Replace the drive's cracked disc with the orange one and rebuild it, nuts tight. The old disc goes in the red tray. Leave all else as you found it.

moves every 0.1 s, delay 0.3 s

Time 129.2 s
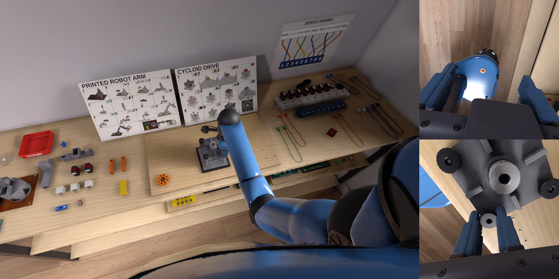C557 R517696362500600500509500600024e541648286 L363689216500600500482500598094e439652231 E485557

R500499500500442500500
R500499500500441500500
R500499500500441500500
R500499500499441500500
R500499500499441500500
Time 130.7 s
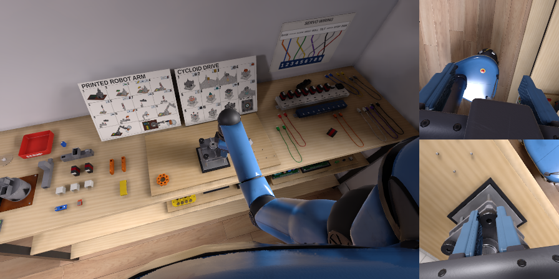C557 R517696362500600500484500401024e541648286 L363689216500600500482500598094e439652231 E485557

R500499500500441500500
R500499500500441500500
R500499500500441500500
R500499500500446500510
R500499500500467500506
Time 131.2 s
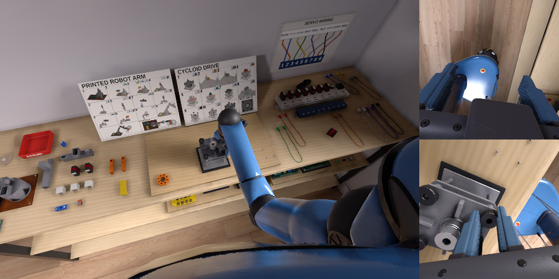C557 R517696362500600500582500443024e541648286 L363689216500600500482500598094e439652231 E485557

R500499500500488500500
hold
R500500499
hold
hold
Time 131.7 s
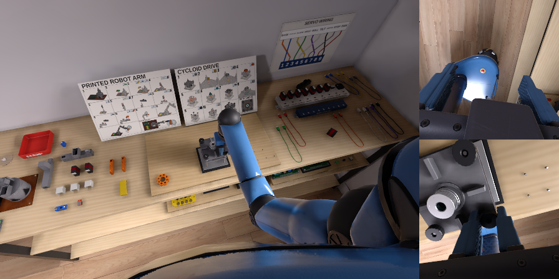C557 R517696362500600500599500514030e541648286 L363689216500600500482500598094e439652231 E485557

hold
R500500500500525500500
R500500500500550500500
R500499500500558500500
R500499500500558500500
R500500500500559500500
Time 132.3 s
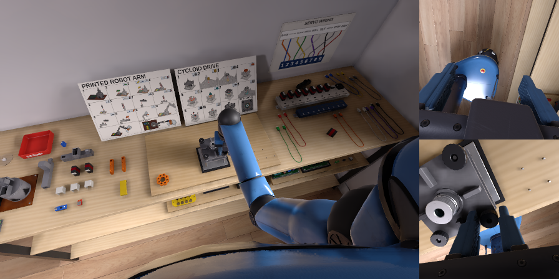C557 R517696362500600500599500488030e541648286 L363689216500600500482500598094e439652231 E485557

R500500500500559500500
R500500500500558500500
R500500500500558500500
R500500500500559500500
R500499500500559500500
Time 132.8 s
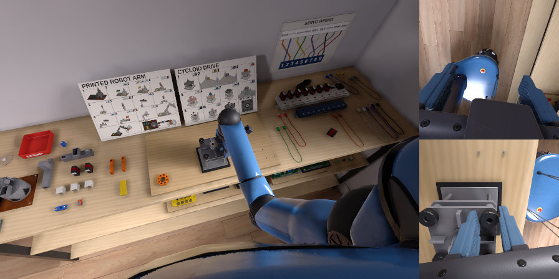C557 R517696362500600500532500405030e541648286 L363689216500600500482500598094e439652231 E485557

R500499500500559500500
R501500500500559500500
R501500499500558500500
R500500499500558500500
R500500500500559500500
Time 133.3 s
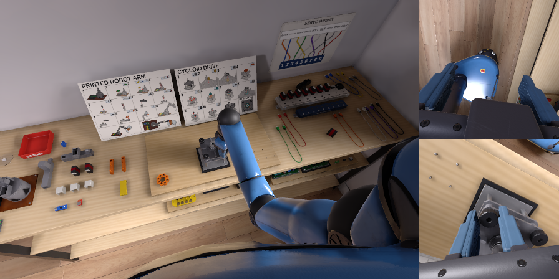C557 R517696362500600500429500430030e541648286 L363689216500600500482500598094e439652231 E485557

R500500500500559500500
R500499500500559500500
R500499500500559500500
R500500500501559500500
R500500500501558500500
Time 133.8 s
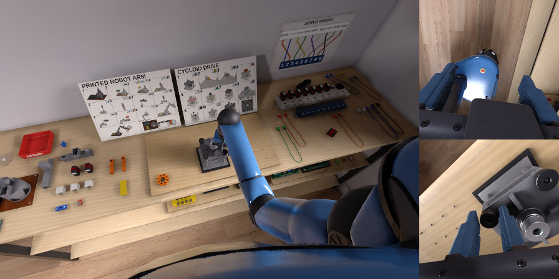C557 R517696362501600500406501534030e541648286 L363689216500600500482500598094e439652231 E485557

R500500500500558500500
R500500500500555500470
R500500500500534500500
hold
R500499500501502500500
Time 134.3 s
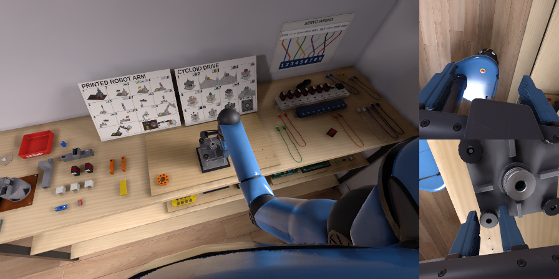C557 R517696362501600500489501599030e541648287 L363689216500600500482500598094e439652231 E485557

hold
R500499500500500500500
R500499500500495500500
R500499500500475500500
R500499500500453500500
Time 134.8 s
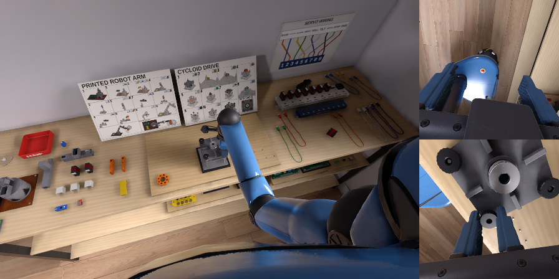C557 R517696362500600500509500600023e541648286 L363689216500600500482500598094e439652231 E485557

R500499500500443500500
R500499500500442500500
R500499500500442500500
R500499500500441500500
R500499500499441500500
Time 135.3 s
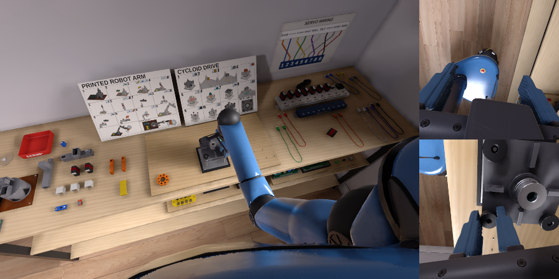C557 R517696362501600500442500581023e541648286 L363689216500600500482500598094e439652231 E485557

R500499500499441500500
R500499500500441500500
R500499500500442500500
R500499500500442500500
R500499500500441500500
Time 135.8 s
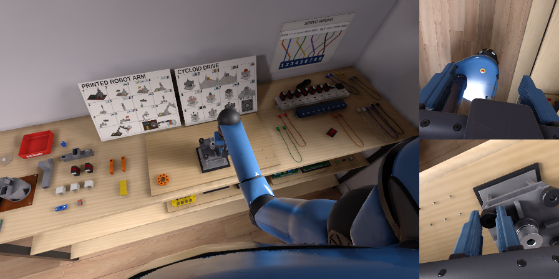C557 R517696362500600500402500483023e541648286 L363689216500600500482500598094e439652231 E485557

R500499500500441500500
R500499500500441500500
R500499500500441500500
R500499500500441500500
R500499500500442500500
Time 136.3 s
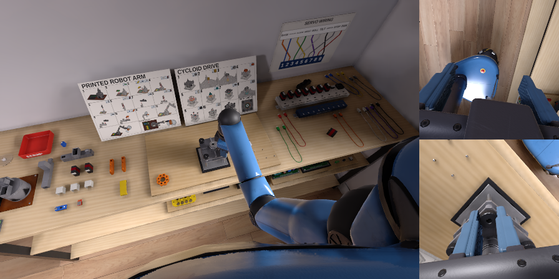C557 R517696362500600500473500404023e541648286 L363689216500600500482500598094e439652231 E485557

R500499500500442500500
R500499500500441500500
R500499500500441500500
R500499500500441500500
R500499500500446500510
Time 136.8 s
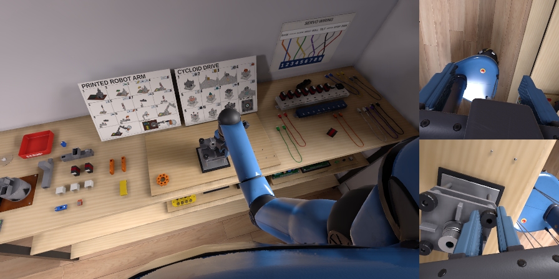C557 R517696362500600500575500434023e541648286 L363689216500600500482500598094e439652231 E485557

R500499499500467500507
R500499499500488500500
R500500500
hold
hold
